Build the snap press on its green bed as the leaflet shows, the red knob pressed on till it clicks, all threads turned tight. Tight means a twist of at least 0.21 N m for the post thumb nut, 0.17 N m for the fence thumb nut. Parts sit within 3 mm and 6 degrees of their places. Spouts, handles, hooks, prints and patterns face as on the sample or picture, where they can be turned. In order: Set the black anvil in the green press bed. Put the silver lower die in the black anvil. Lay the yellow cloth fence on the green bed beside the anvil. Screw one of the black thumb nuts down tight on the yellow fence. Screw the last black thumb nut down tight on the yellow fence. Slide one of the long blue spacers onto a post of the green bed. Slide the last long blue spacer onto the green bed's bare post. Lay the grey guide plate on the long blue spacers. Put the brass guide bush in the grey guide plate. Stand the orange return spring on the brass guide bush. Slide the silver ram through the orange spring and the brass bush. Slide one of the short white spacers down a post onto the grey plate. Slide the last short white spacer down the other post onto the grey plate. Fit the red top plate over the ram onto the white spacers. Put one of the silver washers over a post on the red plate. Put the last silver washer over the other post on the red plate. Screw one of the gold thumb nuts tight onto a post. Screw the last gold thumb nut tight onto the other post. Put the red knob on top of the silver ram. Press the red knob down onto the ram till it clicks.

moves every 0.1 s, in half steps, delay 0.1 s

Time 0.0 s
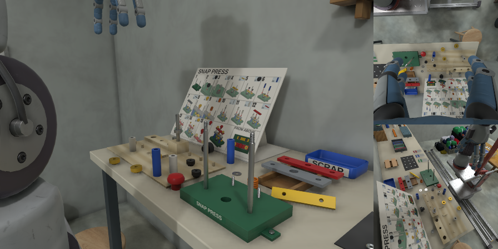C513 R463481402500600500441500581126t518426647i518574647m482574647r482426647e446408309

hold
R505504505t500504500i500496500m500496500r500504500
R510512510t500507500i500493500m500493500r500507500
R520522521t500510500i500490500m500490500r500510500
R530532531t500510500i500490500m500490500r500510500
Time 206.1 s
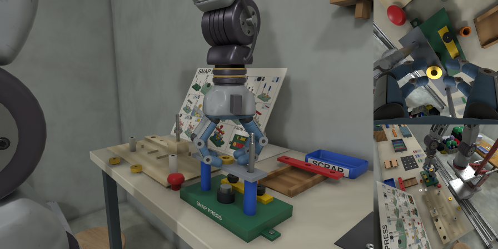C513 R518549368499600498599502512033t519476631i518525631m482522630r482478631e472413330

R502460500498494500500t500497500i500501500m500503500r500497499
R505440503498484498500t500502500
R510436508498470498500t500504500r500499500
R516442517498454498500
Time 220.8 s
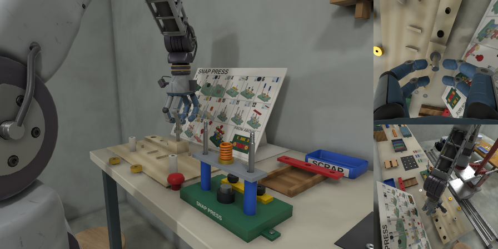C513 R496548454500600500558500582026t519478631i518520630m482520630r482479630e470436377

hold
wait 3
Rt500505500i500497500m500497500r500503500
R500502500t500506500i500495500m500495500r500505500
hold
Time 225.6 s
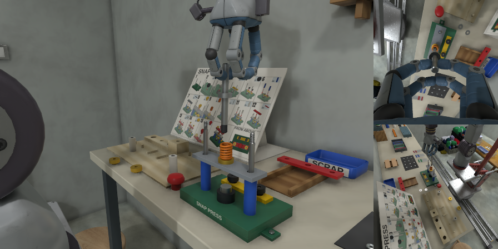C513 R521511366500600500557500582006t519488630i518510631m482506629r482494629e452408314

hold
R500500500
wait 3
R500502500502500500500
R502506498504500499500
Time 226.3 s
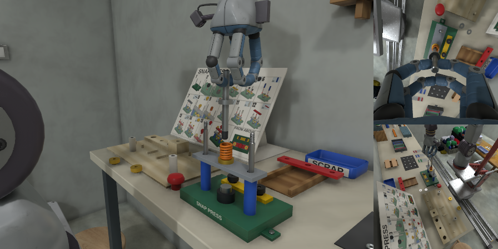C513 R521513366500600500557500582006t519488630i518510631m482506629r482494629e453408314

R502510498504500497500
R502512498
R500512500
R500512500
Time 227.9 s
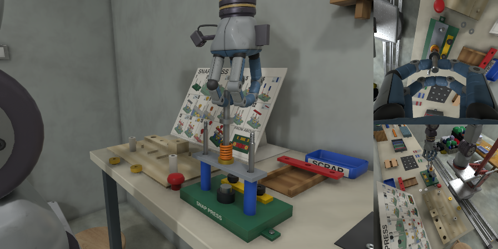C513 R521521366501600501557498582006t519488630i518510631m482506629r482494629e456408316

R500510500
hold
hold
hold
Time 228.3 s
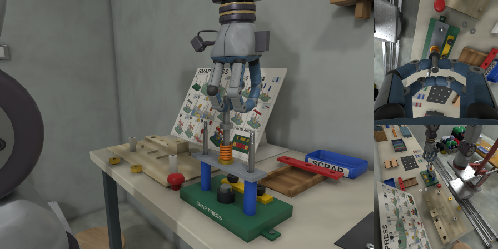C513 R521524366501600501557498582006t519488630i518510631m482506629r482494629e457409317

R500510500
R500520500
R500530500
R500532500
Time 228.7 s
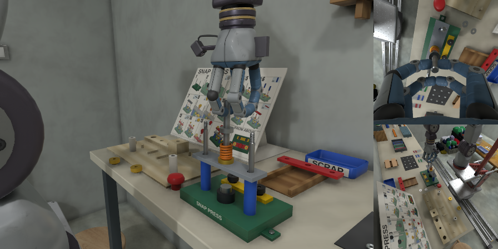C513 R521526366501600502557498582006t519488630i518510631m482506629r482494629e458409318

R500528500
R500518500
hold
R500502500
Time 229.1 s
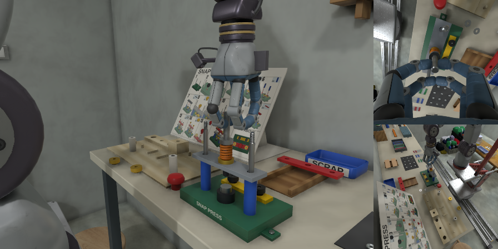C513 R521532366501600501557498582006t519488630i518510631m482506629r482494629e461409320

hold
hold
Rt500504497i500493496m500495497r500505497
R500498500t500499500i500499500m500499500r500501500
Ri500501500m500501500r500499500
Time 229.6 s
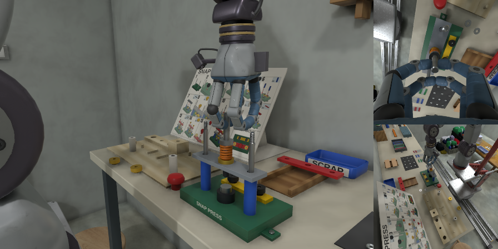C513 R521532366501600501557498582007t519487630i518510631m482506629r482494629e461409320

hold
Rt500500499i500501500m500501500r500499500
Rt500499500m500501500r500499500
Rt500495500i500505499m500505500r500495500
Rt500493500i500507499m500509500r500491500
Rt499496500i500505500m500508501r500492501
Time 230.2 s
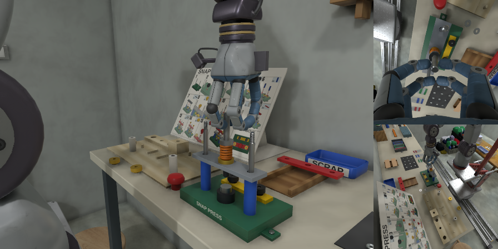C513 R521531366501600502557498582015t519483631i518514631m482510629r482490629e461409320

Rt499500500i500502500m500506501r500494501
R500494500
R500480500t500498500i500504500m500506501r500495501
R498462502t500495500i500506500m500507500r500493500
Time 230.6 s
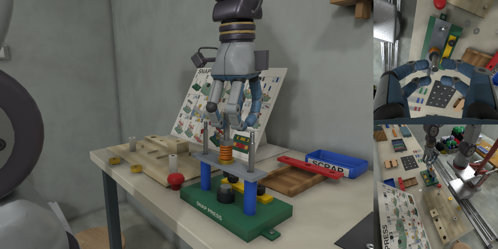C513 R521531366501600502557498582021t518481631i518518631m482517630r482483630e461409320

R495444507
R489438516r500496500
R479448530m500502500
R470472546
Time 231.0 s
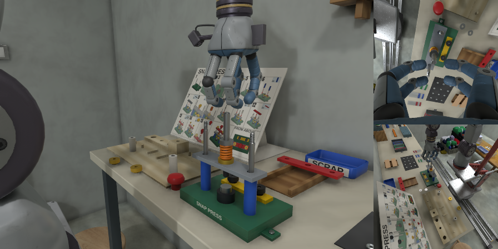C513 R520520368502600502557498582031t518476631i518524631m482523630r482477630e456408316

R461502562
R453526574
R449542583500500502500
R445546586500500502500
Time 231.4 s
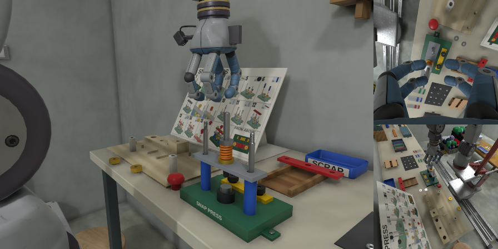C513 R512521381502600501557498582032t518476631i518524631m482524630r482476631e456409319

R446550588
R445550586500500502500
R449556583500500502500
R453564574
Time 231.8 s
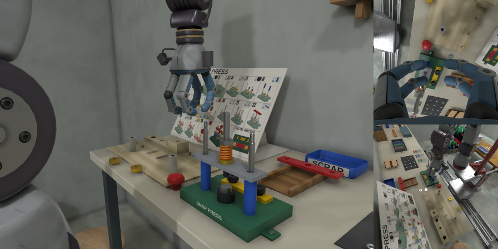C513 R501531398501600500557499582032t518476631i518524631m482524630r482476631e460411331

R463580560500500502500
R476588543
R486584523
R494568509
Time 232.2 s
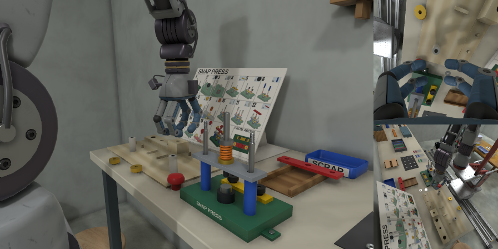C513 R494547409500600500557500582032t518476631i518524631m482524630r482476631e465417347

R498546502
R500528500
hold
hold
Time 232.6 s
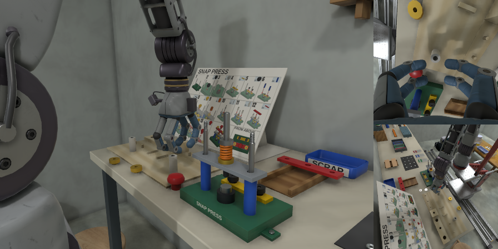C513 R493556410500600500557500582032t518476631i518524631m482524630r482476631e468420354

hold
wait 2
R500512500
R500524500
R500536500
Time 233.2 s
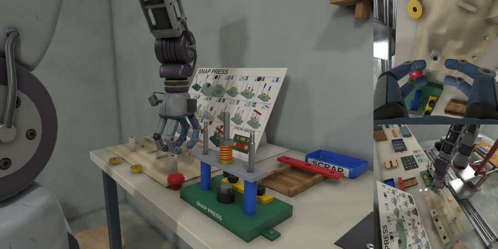C513 R493556410500600500557500582032t518476631i518524631m482524630r482476631e468421355

R500536500
R500532500
R500520500500500498500
hold
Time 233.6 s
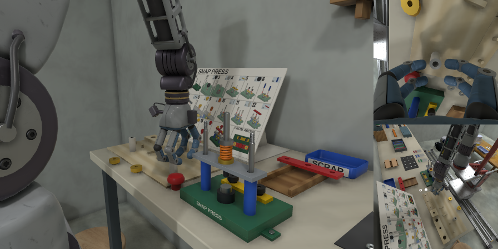C513 R493563410500600500557500582032t518476631i518524631m482524630r482476631e470423359

hold
hold
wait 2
R500502502t500504500i500496500m500497500r500503500
Rt500506500i500495500m500495500r500505500
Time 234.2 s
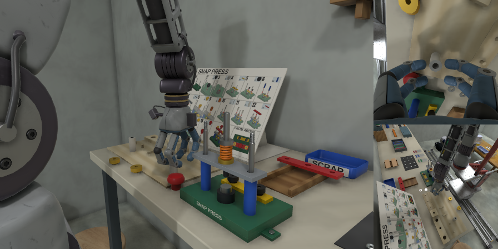C513 R493564410500600500557500582031t518476631i518524631m482524630r482476631e470424360

Ri500495500r500505500
Ri500495500m500495500r500505500
Rt500502500i500495500m500495500r500505500
Rt500502500i500495500m500495500r500505500
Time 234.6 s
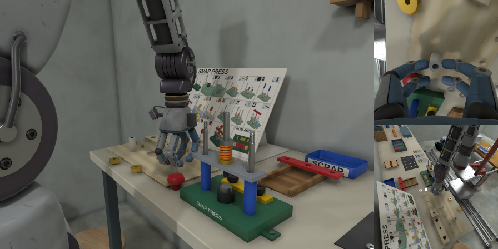C513 R493565410500600500557500582020t518482631i518518631m482518630r482482631e470424360

Rt500497500i500500499m500495500r500505500
Rm500495500r500505500
Ri500501499m500495500r500505500
Rm500495500r500505500
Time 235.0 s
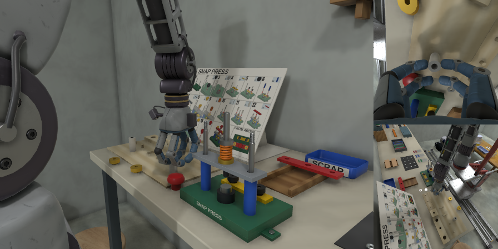C513 R493564410500600500557500582021t518480631i518517630m482513630r482488631e470424360

Rm500495500r500505500
Rm500495500r500505500
Rm500495500r500505500
Rt500506499i500496499m500497498r500503498
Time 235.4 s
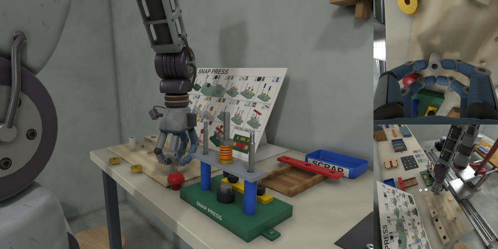C513 R493564410500600500557500582022t518479631i518517630m482507631r482493631e470424360

Rt500504500i500499501m500498500r500502500
Rt500507500i500496500m500497499r500502499
Rt500503499i500497499m500496498r500504498
Rt500505497i500492496m500492495r500508495
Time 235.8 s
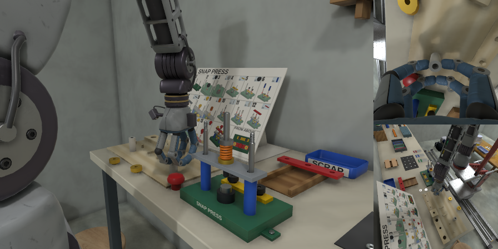C513 R493564410500600500557500582017t518484631i518517631m482507631r482493632e470424360

Rt500507496i500488494m500489493r500512493
Ri500489494r500511493
Rt500508496i500488494m500488493r500512493
R500492500
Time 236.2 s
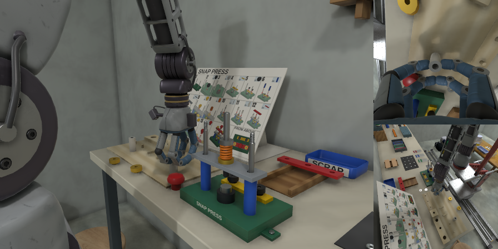C513 R493565410500600500557500582015t518484631i518516630m482506630r482495631e470424360

R500476500
R500452500
R500428498
R502404498
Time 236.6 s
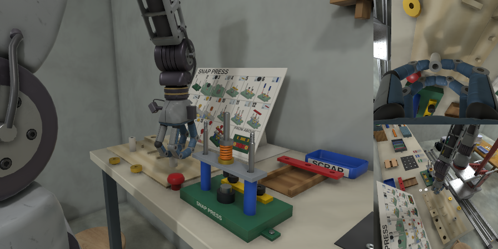C513 R493558410500600500557500582015t518484631i518516630m482505630r482495631e469422357

R503390495
R510386486
R519388470
R531400449
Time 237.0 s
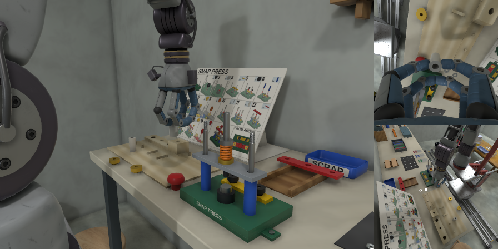C513 R495536408501600500557499582015t518484631i518516630m482505630r482495631e463415343

R542416433
R552438419
R558454409
R563466404
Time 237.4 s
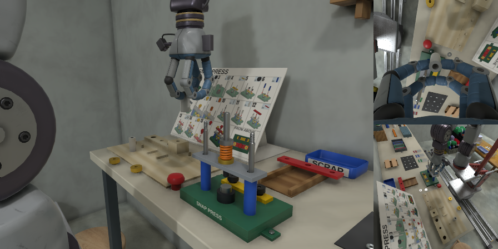C513 R502522396500600500557499582015t518484631i518516630m482505630r482495631e458410328

R563470402498500500500
R563474402
R563474402
R565482402
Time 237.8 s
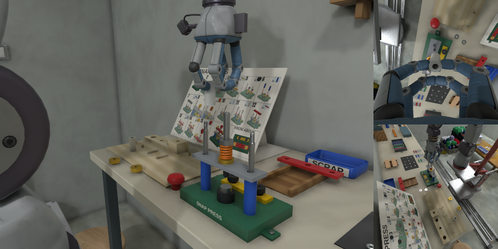C513 R516515374500600500557500582015t518484631i518516630m482505630r482495631e455408317

R563494404
R556512418
R541534439
R525544463
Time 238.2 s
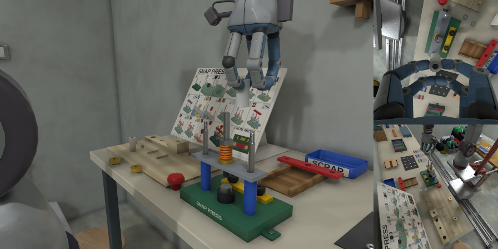C513 R528514357500600500557500582015t518484631i518516630m482505630r482495631e454408314

R511540482
R503524495
hold
hold
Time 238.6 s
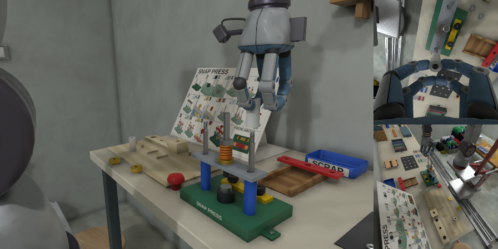C513 R530521353500600500557500582015t518484631i518516630m482505630r482495631e458409315

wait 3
R500502500
R500506500
R500510502502500500500
R500510502
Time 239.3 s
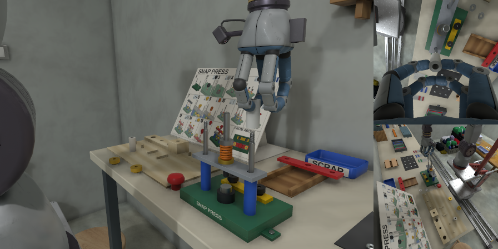C513 R530522353500600500557500582015t518484631i518516630m482505630r482495631e459409315

R500510500
R500510500
R500512500
R500512500
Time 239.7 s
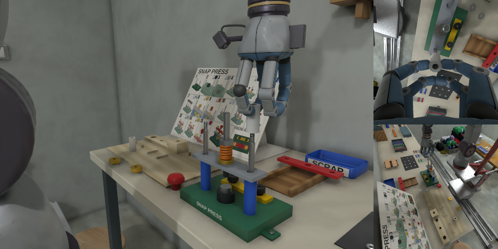C513 R530524353500600501557499582015t518484631i518516630m482505630r482495631e460409316

R500510500
R500506500
hold
hold
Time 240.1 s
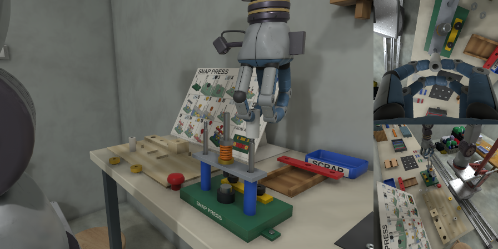C513 R530526353500600501557499582015t518484631i518516630m482505630r482495631e461409316

hold
R500510500
R500524500
R500542500
R500552500
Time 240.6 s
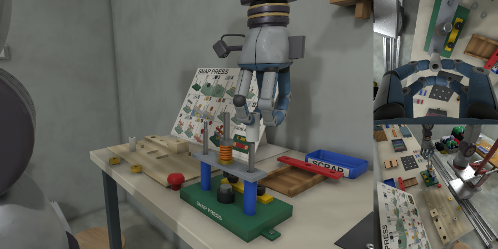C513 R530528353500600501557499582015t518484631i518516630m482505630r482495631e462409317

R500554500
R500548500
R500536500
R500522500
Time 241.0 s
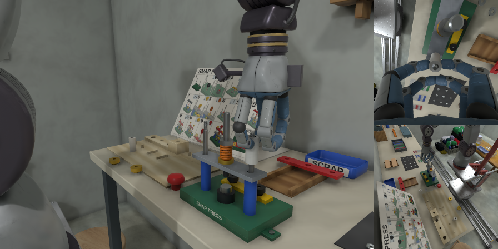C513 R530538353500600501557499582015t518484631i518516630m482505630r482495631e468411320

R500508500
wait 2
R500500500
hold
Rt500504499i500494497m500494497r500506497
Rt500499500i500499500m500499500r500501500
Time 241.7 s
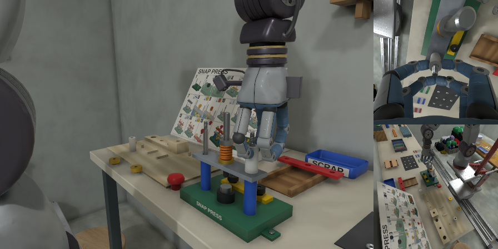C513 R530541353500600501557499582015t518484631i518516630m482505630r482495631e470411321

R500498500i500501500m500501500r500499500
hold
Rt500500499i500501499m500501499r500499499
Rt500499499
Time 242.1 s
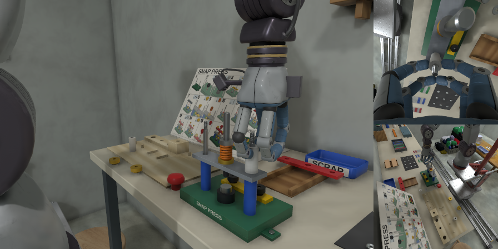C513 R530541353500600501557499582019t518483631i518517631m482507631r482493631e470411321

Rt500495500i500505500m500504500r500496500
Rt500492500i500509500m500511500r500489500
Rm500514500r500486500
Rt500498500i500504500
